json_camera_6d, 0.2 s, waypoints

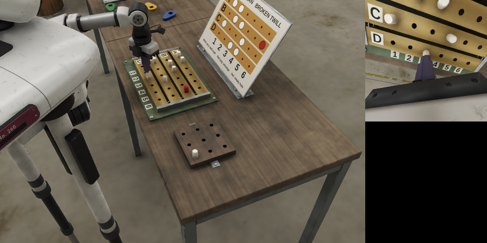R -138 -207 1311, 5 70 71, 77 42 -47, 0. Base. Camera 1722, -5 -70 -71
{"arm": {"position": [-0.138, -0.207, 1.311], "rotation": [0.633, -0.572, 0.522, 0.773, 0.422, -0.474], "gripper": 0.000}, "base": [0.000, 0.000, 0.000]}

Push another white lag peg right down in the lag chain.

{"arm": {"position": [-0.138, -0.198, 1.320], "rotation": [0.632, -0.571, 0.524, 0.773, 0.425, -0.470], "gripper": 0.000}, "base": [0.000, 0.000, 0.000]}
